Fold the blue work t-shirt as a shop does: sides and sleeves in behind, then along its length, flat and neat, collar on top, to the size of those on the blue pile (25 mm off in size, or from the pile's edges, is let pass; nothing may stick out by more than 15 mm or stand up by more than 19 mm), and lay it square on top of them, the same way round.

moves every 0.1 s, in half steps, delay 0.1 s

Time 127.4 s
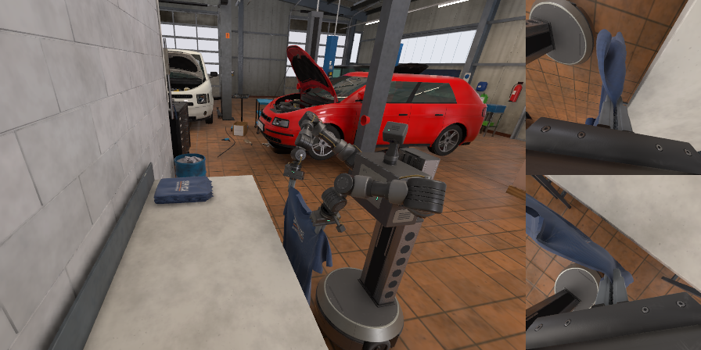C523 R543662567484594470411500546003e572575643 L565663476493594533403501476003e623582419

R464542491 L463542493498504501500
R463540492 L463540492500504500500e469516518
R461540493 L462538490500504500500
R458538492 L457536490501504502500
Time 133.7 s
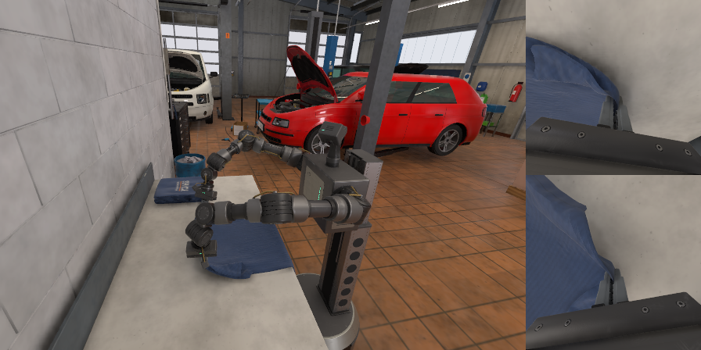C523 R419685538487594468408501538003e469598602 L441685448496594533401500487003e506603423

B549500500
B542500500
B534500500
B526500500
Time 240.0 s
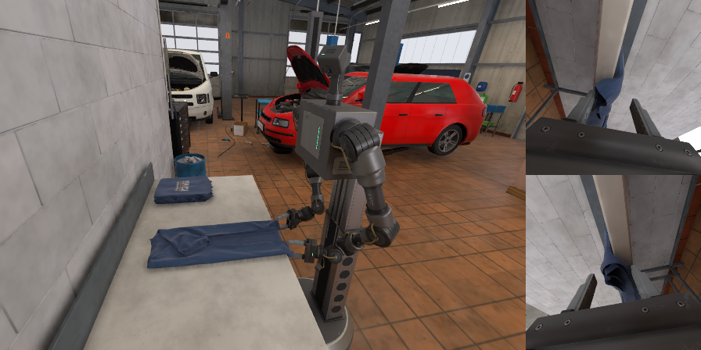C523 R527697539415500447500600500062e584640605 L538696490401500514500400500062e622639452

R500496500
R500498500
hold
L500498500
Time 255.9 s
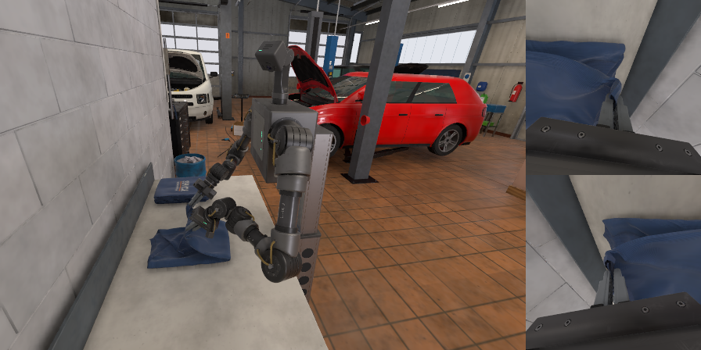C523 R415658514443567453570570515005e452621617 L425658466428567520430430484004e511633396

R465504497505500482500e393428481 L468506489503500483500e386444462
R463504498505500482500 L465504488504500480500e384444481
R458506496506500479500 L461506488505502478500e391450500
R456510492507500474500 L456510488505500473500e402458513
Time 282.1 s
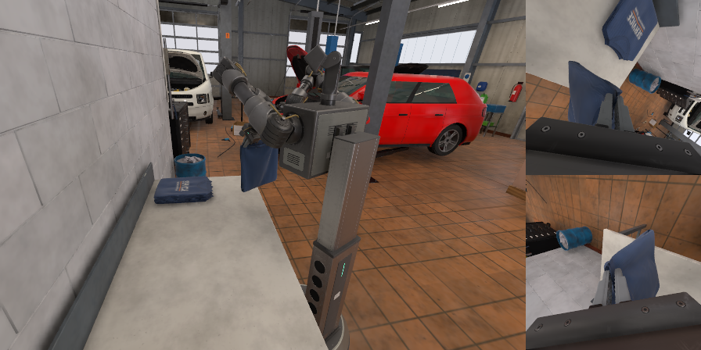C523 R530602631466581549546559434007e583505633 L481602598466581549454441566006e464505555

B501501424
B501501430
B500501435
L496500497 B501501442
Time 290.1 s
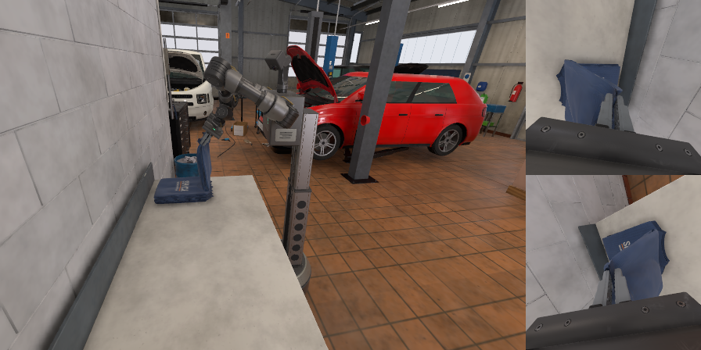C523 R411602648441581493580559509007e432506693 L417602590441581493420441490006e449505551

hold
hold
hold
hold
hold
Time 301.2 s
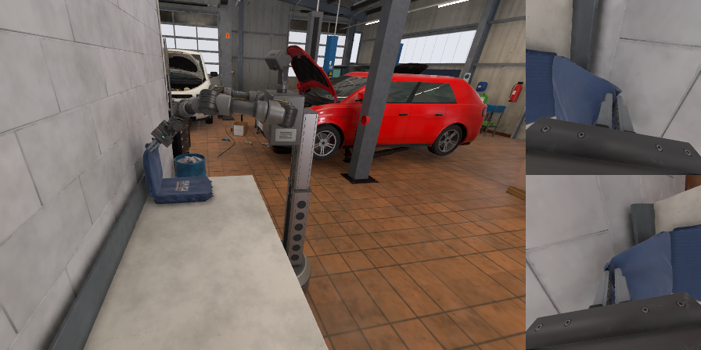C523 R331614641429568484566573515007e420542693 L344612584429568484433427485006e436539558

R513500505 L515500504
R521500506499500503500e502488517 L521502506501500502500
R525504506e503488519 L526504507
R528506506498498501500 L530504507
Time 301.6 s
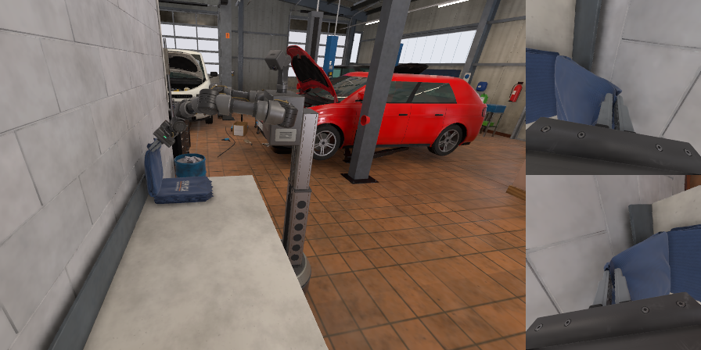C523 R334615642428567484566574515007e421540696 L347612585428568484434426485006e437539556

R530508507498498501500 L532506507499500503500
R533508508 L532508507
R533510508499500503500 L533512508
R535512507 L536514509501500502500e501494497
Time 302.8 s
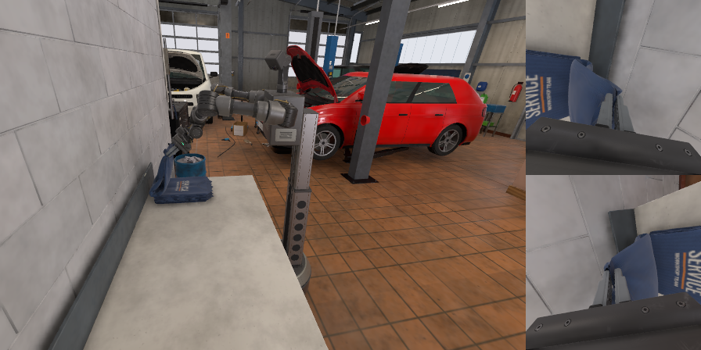C523 R355625646425564483562577514007e422544710 L368622589425564483438423485006e436541553

R529522508499500503500e503522519 L530526507499500503500
R530526507e502518513 L530526507
R529526504499500503500e501514506 L530528507499500503500
R529530506500500504500e500516504 L529530506
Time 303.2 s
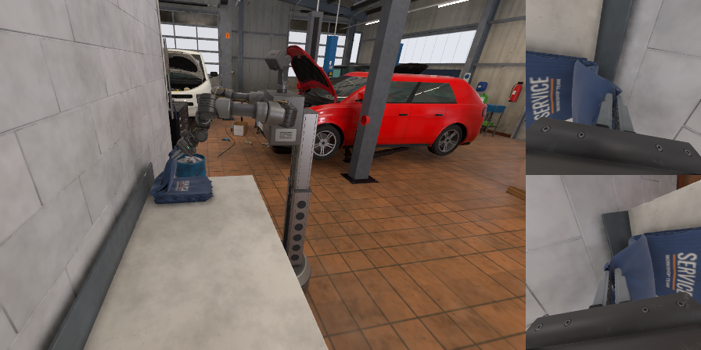C523 R360630648424563482561578513007e422548713 L374628591424563483439422486006e436545555

R525528506e503518505 L527528505499500503500
R521524506 L521522506
R515516504 L515518504501500502500
R510510502 L510510502
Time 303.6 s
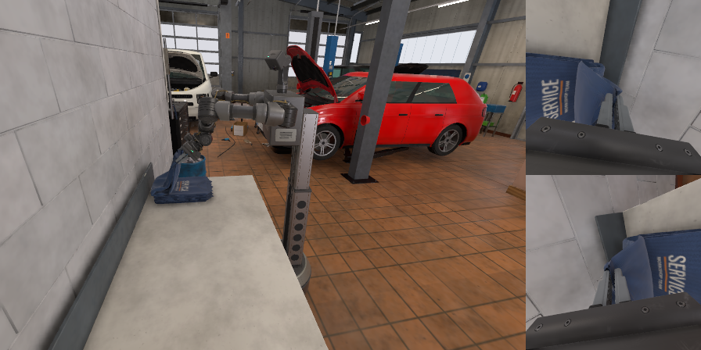C523 R365635649423562482560579514007e422551714 L379633592423562483440421486006e436549556

R504504500
hold
hold
hold
hold
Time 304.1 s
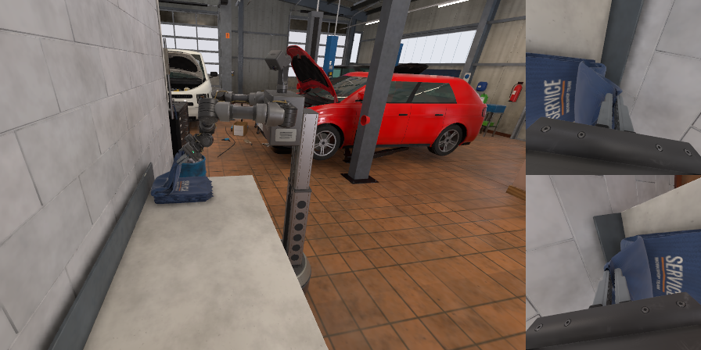C523 R365636649423562482560579514007e422552714 L379633592423562483440421486006e436549557

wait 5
R504502500 L503502501
R508504503 L508506503
R515510504499500503500e501518515 L517512503499500503500
R522516505e505534524 L524518504
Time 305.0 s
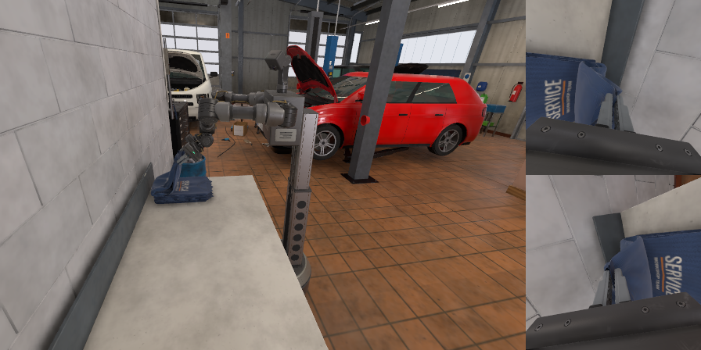C523 R366636649423562482560579514007e422553715 L380634592423562483440421486006e435550557

R528522506499500503500 L529522506499500503500
R529524508499500503500 L530526507
R530526507 L530528507499500503500
R531528505500500504500 L532530507e502528526
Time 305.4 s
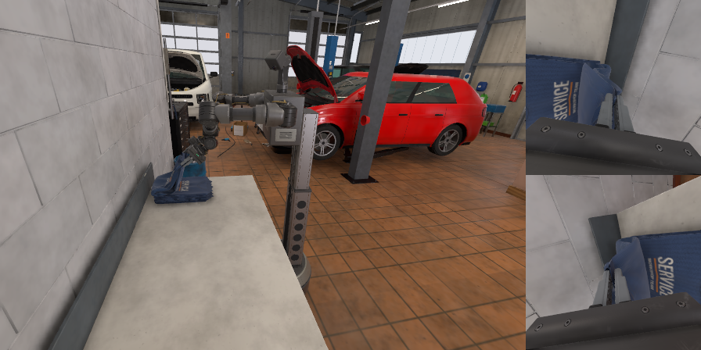C523 R371641650422560482559580513007e423559718 L386639594422560483441420486006e435556560

R529528506e505530511 L531530505499498503500e501528529
R529530506e507536519 L529530506499498503500
R526528507499500503500e509534513 L529532508499500503500
R526530507e508530512 L527532509497500504500e502528535
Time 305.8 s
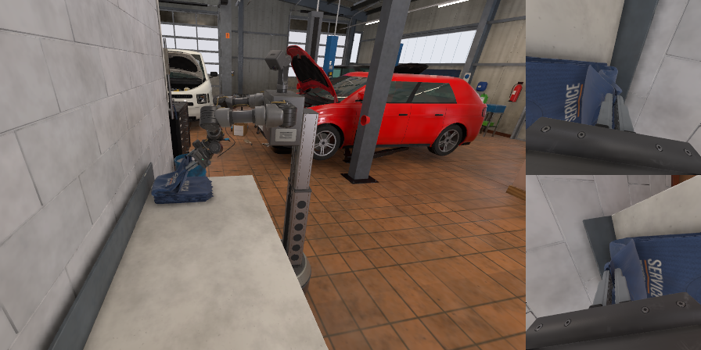C523 R377646651421559482558581513007e424564720 L392644594421559482442419486006e435560564

R527532505500500504500e509534509 L528534506e502520546
R527532505500500504500e508534507 L527534505500500504500e505524542
R527534505498498505500e508532503 L527534505500500504500e507534532
R525534506e505530497 L525536506500500504500e509532536
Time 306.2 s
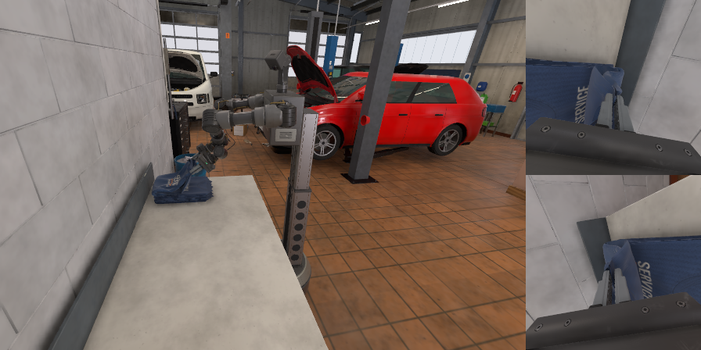C523 R382653653420557482556582513007e426571722 L397651596420557482444418487006e436565572

R522534505500500504500e505528491 L522534505e512524543
R521532503500500504500e505528487 L522536505499500503500e512524548
R520532504e504530485 L522534505497498504500e512526548
R518530505497500504500e505530487 L520534504e514528542
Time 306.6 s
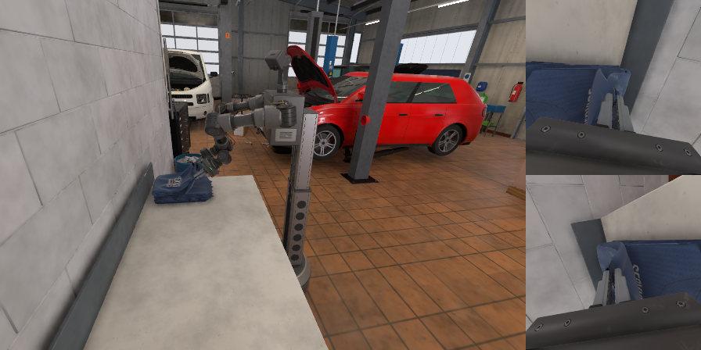C523 R387660654419555481554583513007e428578720 L402659597419555482446417488006e439572582

R518530505e507534488 L520532504499500503500e515526535
R517530503499500503500e510536488 L517530503e514526529
R514528502500500504500e511536490 L517530503499500503500e513530522
R516530501e513540491 L514532502
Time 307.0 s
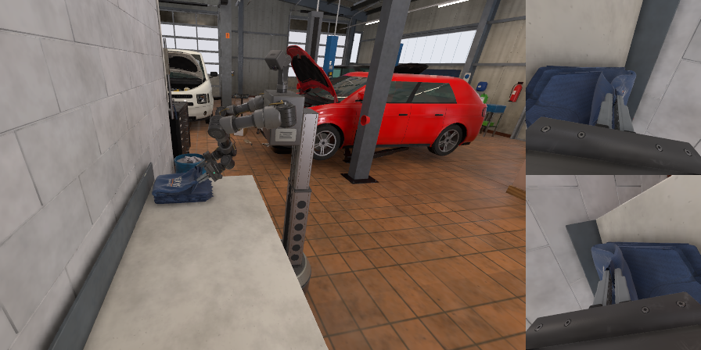C523 R390666655418554481553584512007e429584719 L405665598418554481448416488006e441576587

R514528502e515540495 L512532503501500502500
R512528503499500503500e517540498 L511530504e512534497
R510524502e516536497 L511526504e510534493
R510520502499500503500e514530497 L509524500499500503500
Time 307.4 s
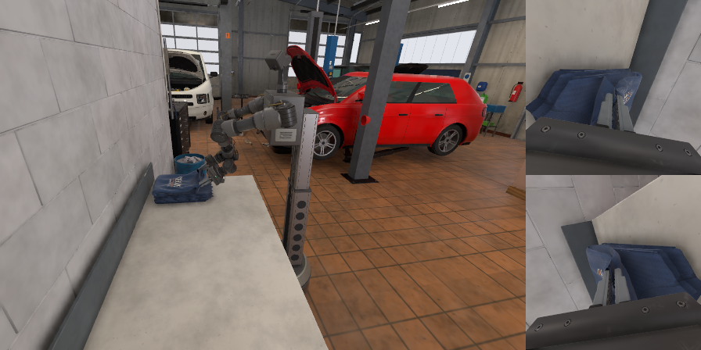C523 R393672655417552481551585512007e432592718 L408672599417553481449415488006e444583589

R507514501e513522498 L506516499
R504510500e510516502 L504510500
Re505510502
R500500500
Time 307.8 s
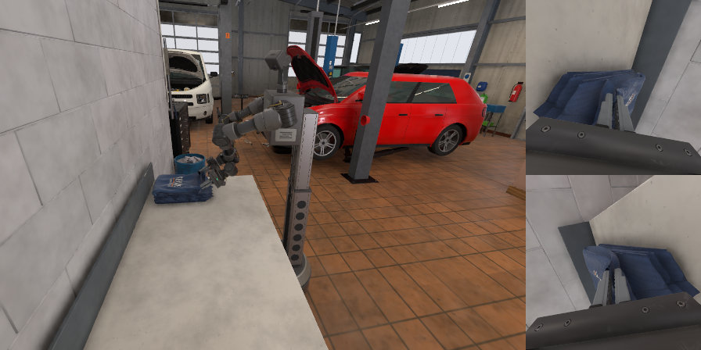C523 R395675655416552481550586511007e435597718 L409675599417552481450414488006e445588589

hold
hold
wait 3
R500502500500498500507 L502500499500502500508
R500504500500496500515e508506512 L502500499501504502516
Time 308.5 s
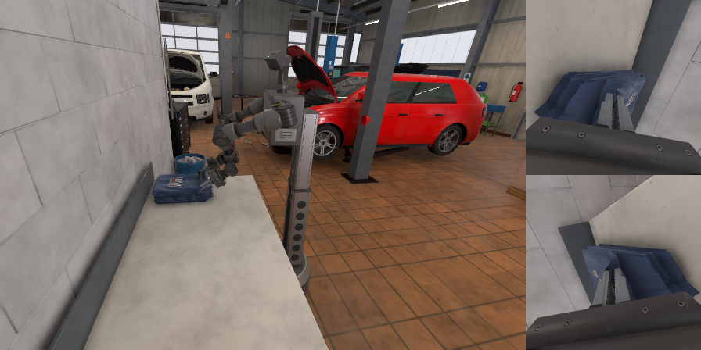C523 R394675655416551481550586511007e435597718 L409675599417552481449414489006e445588588

R501504502498496501500e513512518 L504500498504504503500e500506487
R501502502497496499518e514512520 L504502500504504503509e499508485
R500500500496494500500e511506519 L503502501503506501500e497504481
R502502499496492500504 L500502500503508501504e495500480
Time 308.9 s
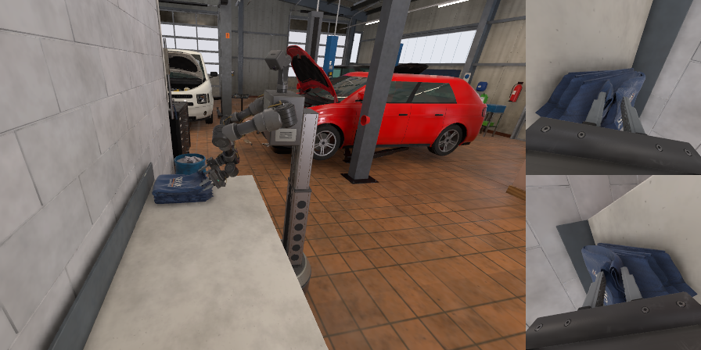C523 R394676656417552478550586512030e437599722 L410676599415551484450414489029e445589586

R500502500496492500500e511506519 L499500498504506500500
R499500498497494499500 L500500500504504500500e497500479
Re509504513
L502500499500502500500
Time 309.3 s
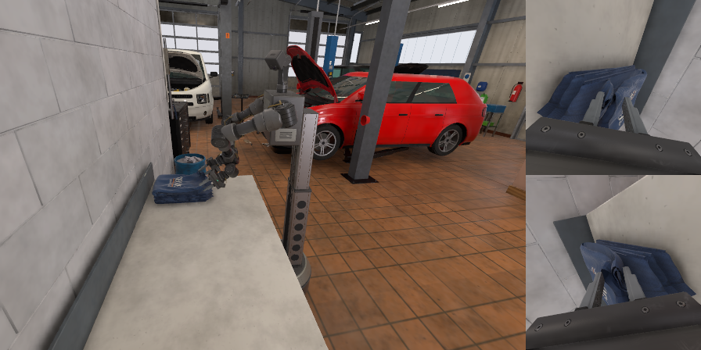C523 R394676656419551473550586512035e439600725 L410676599415551489450414488034e444588582

hold
L500500500
hold
hold
hold
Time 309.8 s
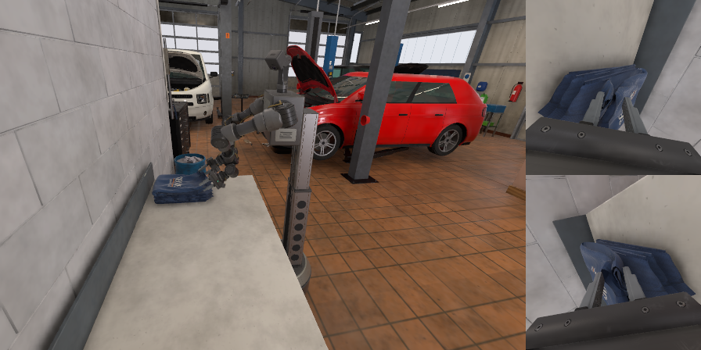C523 R394676656419551473550586512035e439600725 L410676599415551489450414489034e444588582

hold
R503500501 L503500501
R505498502498498501500e510508511 L505500502501502502500e500512487
R511498504497496499500e516512519 L510500502504504503500e502516477
R515498504496494500500e518512523 L514498502504506503500e502516472
R520496504494494501500e517510521 L517498503504508503500e504518471
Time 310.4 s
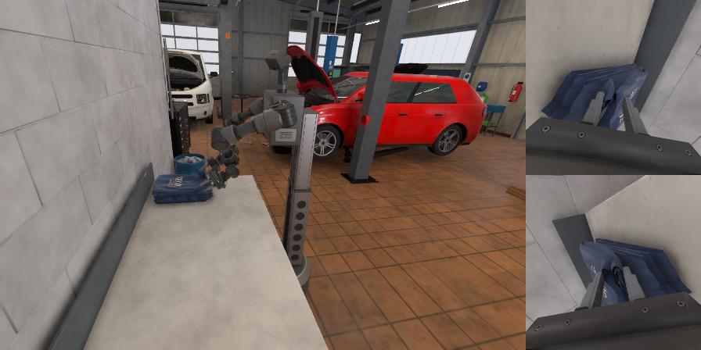C523 R396676656419551470550586512035e442601729 L412676599414550492451414489034e444591578

R524496504495492503500e518512523 L521500506504508503500e506522466
R522494505495492503500e520510523 L522500505504508503500e507528454
R522494505495492503500e520510523 L520496504504508505500e508528445
R522496505495492503500e520512523 L520496504504508505500e509524451
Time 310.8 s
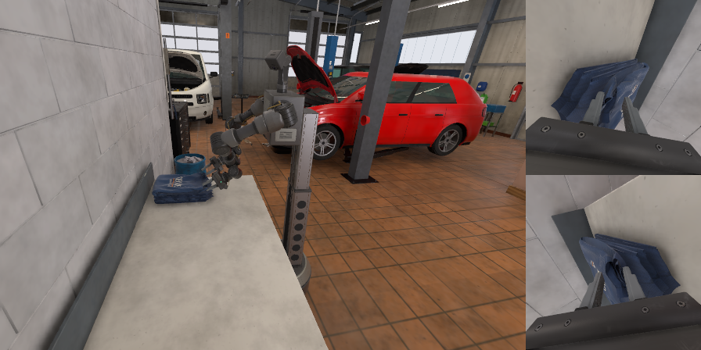C523 R401675657420548464548587511035e446604733 L416676600413549498452413489034e446596570

R522496505495492503500e522512523 L517494503504506505500e508520463
R520496504496494502500e521510521 L518494505504506505500e507512474
R518496505496496502500e520508517 L517496503502506504500e505508482
R514498502498496501500e518508514 L512498503501504502500e502502490
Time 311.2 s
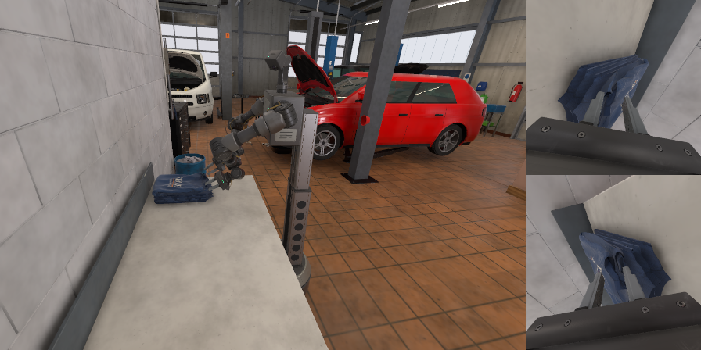C523 R405674658421546459547588510035e450606737 L419674601411546503454412489034e447599563

R508500503e515508513 L508498503501504502500e500498496
R504500503498498501500
hold
hold
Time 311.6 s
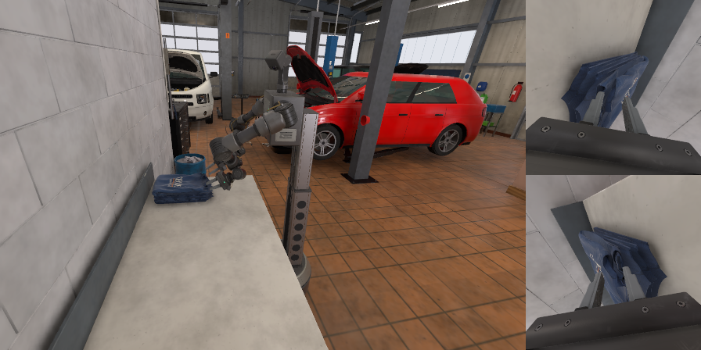C523 R406674658422545457546588510035e452607739 L420674601411545505454412490034e447599563

hold
hold
hold
R499502498 L499500498
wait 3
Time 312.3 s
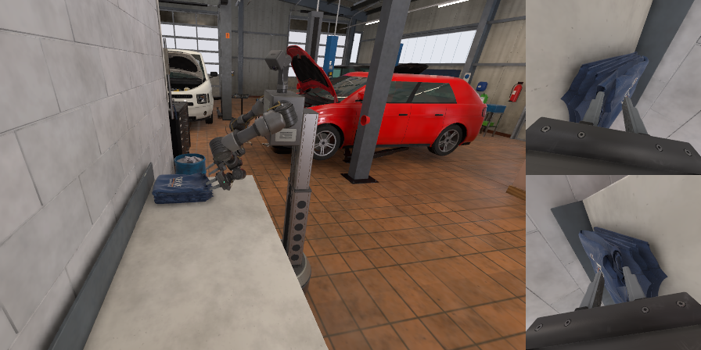C523 R406674658422545457546588510035e452607739 L420674601411545505454412490034e447599563

R502498499501500502500 L500500500500498500500
Re510510502 L500500500499498503500
R504496498500502504500 L501500502498496505500e511518486
R502494499500502509500 L500498504495494509500
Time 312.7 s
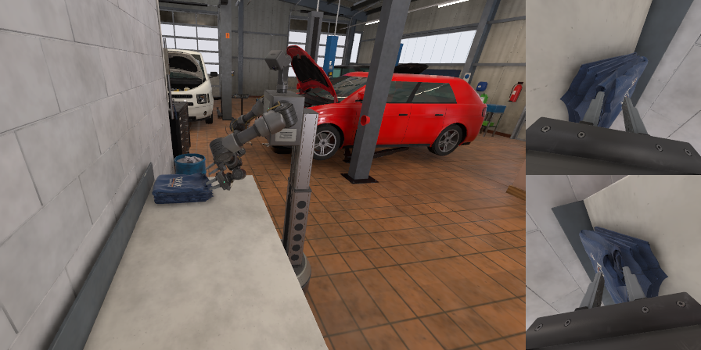C523 R406674658421544458544589510035e453608739 L420674601410544503456411489034e448601561

R502492495499502512500 L500498504494494510500
R502492495499502512497 L499498503494492510500e519530489
R501492493497502512497 L499496503495492512500
R499494494498502514500 L499496503495492512500
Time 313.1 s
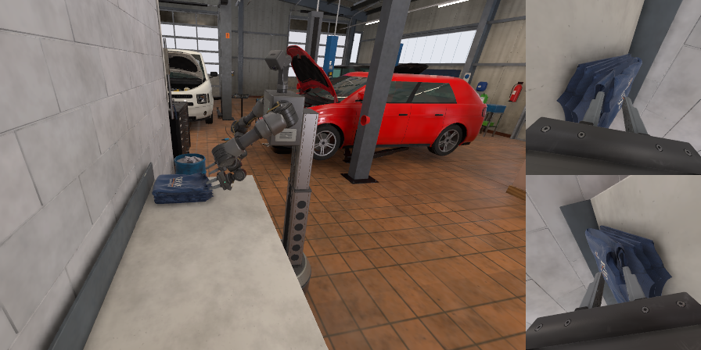C523 R406673657418538458538592509035e455611737 L420674602408538497462408491034e452606559

R500494491500502513500 L500498504495492512500e515522504
R500494491499504512500e518526487 L498498505495492512500
R495496489498504510497e520526486 L492498506495494509500
R489498487500504509500e517524485 L487498506496494506500
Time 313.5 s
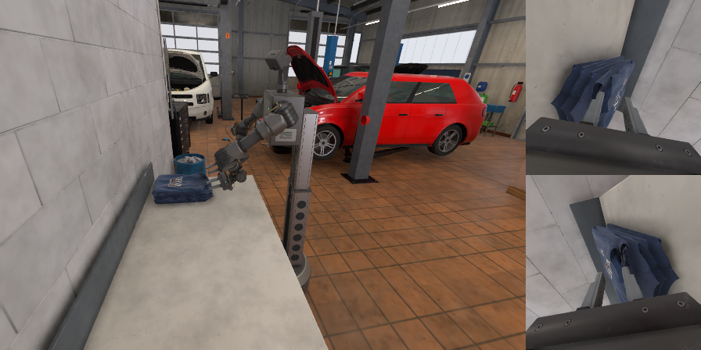C523 R406672655413530460530595507032e459617734 L419673603405530490471405493034e455611560

R482496486499504507500 L482500504496494506500
R481498489500504504500 L482502504498494505500
R484498490500502504500 L484500503497496504500
R490500494 L490500503
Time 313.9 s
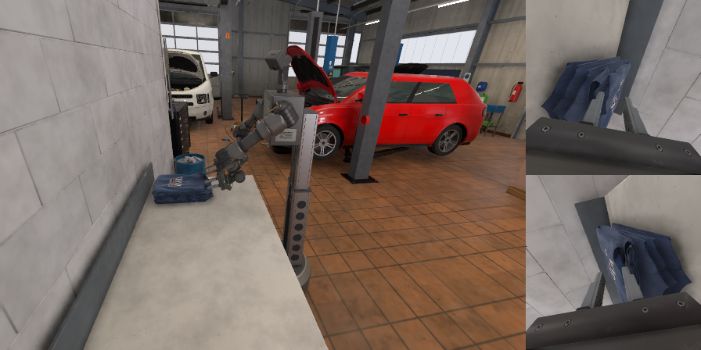C523 R403671653412527462526596506032e459619731 L416674604405527486474404494034e456611563

hold
R500498500500502500500
L500500500
hold
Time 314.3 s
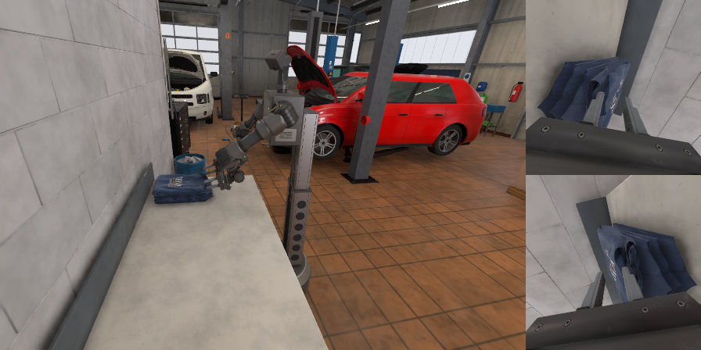C523 R402671653411526462525597506032e459620730 L415674604405526485474404494034e456611564

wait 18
R499500498
R496500497 L497500499
R492500497 L495502498
R490502498 L495504498501500502500
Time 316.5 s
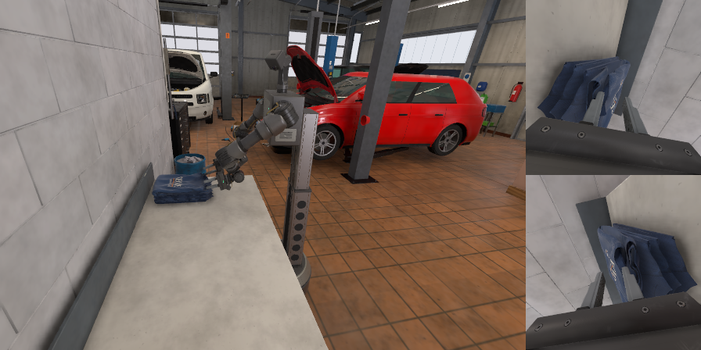C523 R402671652411526462525597506032e459620729 L414674604405526485474404494034e455610565

R488502497498498501500 L494504496
R489504496498498501503 L492506497
R490506498 L492506497
R492508497 L492508497
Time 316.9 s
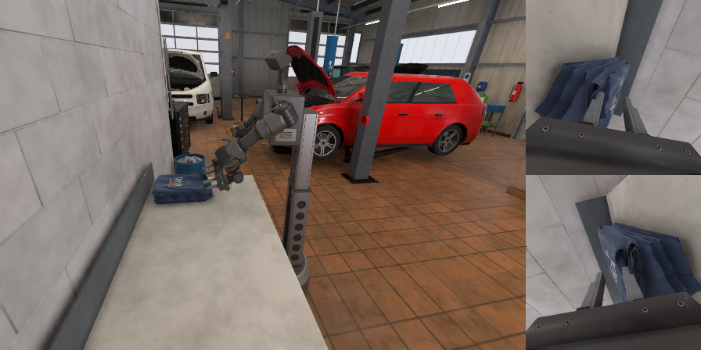C523 R399672652411525462525597506032e458620729 L413675604404526485475403494034e455610566

R492510497 L492508497
R495512498 L493508499
R493512499 L493508499
R493512499 L490508498500500500503
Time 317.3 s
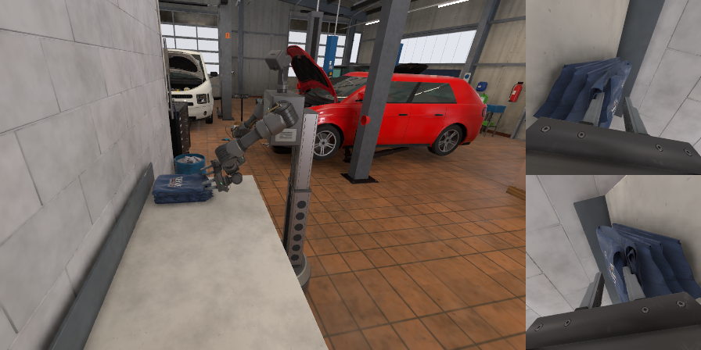C523 R398674651411525462525597506035e458620728 L412676603404525485475403494033e454609568

R490510498 L488506497
R489510496499500498503 L487506495
R485510496499500498503 L484508495
R485508496 L481508494
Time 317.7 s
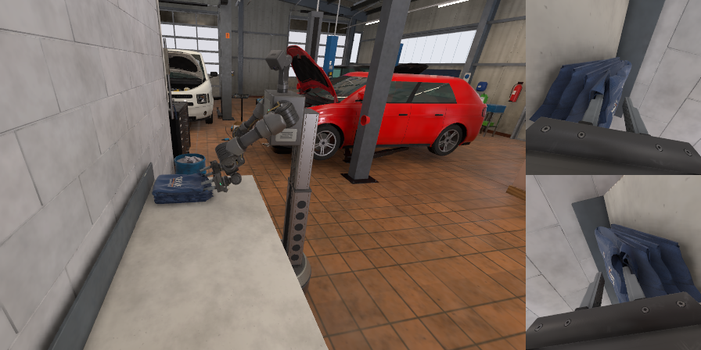C523 R396676651411525462525597505034e458621726 L410677603404525486476403494034e453607571

R485506496 L479508494
R483506497 L481508494
R482506495 L481508494
R482506495 L484508495
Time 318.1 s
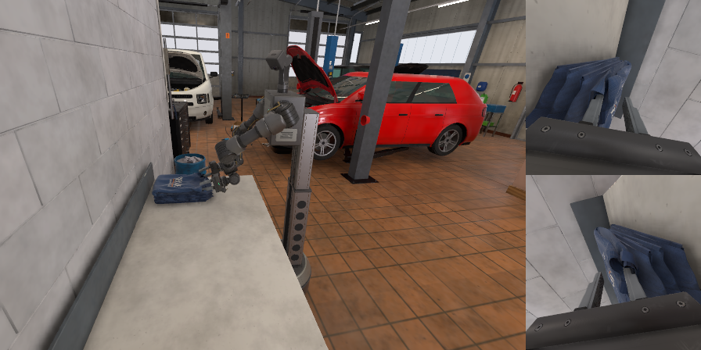C523 R394676651411525461525597505036e457621725 L407677602404525486476403494034e452605573

R485506496502500499500 L486508494
L488508495
R491506500
hold
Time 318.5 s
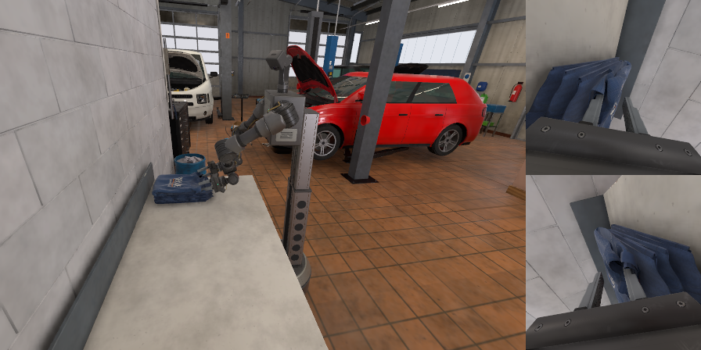C523 R392676650411525462525597505036e457621725 L406677602404525486476403494034e451604573

hold
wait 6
R493504499 L494506496
R493502499e494496496 L491504495
R491498500e490494498 L491498495
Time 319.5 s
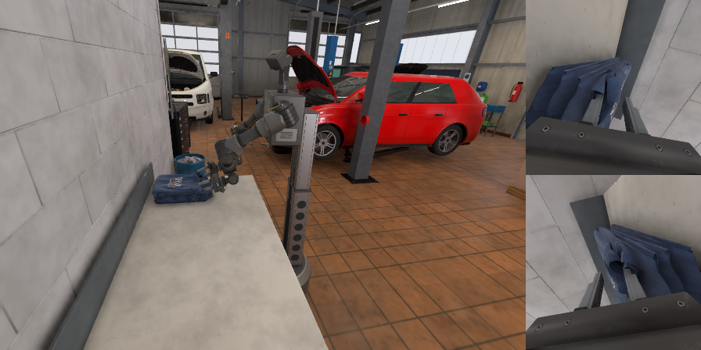C523 R392676650411525462525597506036e456620725 L406677602404525486476403494035e451604573

R491492500 L491494495498500496500
R494492501 L494494496
R497492499500502500500 L497494499
L502496499
